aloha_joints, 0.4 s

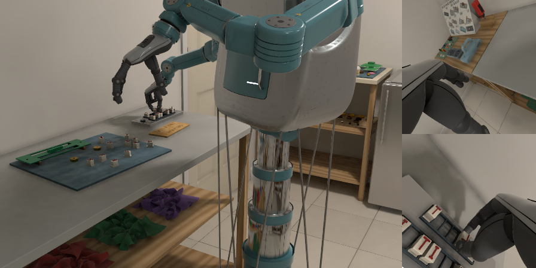R joints -42 36 52 64 49 -37 6, 21 -758 890, -12 1 -99, 44 -90 -6, 5, tips 15 33 124, 15 61 125, 7 44 63. L joints 75 24 -74 111 41 -97 77, 469 56 1169, 0 0 -100, -100 0 0, 96, tips 15 12 123, 21 -106 124, 4 -106 125. Torso joints 479. Base. Camera 915 1009 1406, -51 -80 -31, -84 54 0
[1.303, 0.418, -1.286, 1.943, 0.722, -1.701, 1.338, 1.00, 0.015, 0.012, 0.123, 0.021, -0.106, 0.124, 0.004, -0.106, 0.125, -0.729, 0.625, 0.906, 1.123, 0.850, -0.653, 0.110, 0.05, 0.015, 0.033, 0.124, 0.015, 0.061, 0.125, 0.007, 0.044, 0.063, 0.479, 0.000, 0.000, 0.000]

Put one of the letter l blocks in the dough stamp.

[1.303, 0.418, -1.286, 1.943, 0.722, -1.701, 1.338, 1.00, 0.015, 0.012, 0.123, 0.021, -0.106, 0.124, 0.004, -0.106, 0.125, -0.743, 0.582, 0.938, 1.080, 1.083, -0.540, -0.085, 0.00, 0.016, 0.044, 0.120, 0.017, 0.051, 0.121, 0.007, 0.044, 0.063, 0.479, 0.000, 0.000, 0.000]
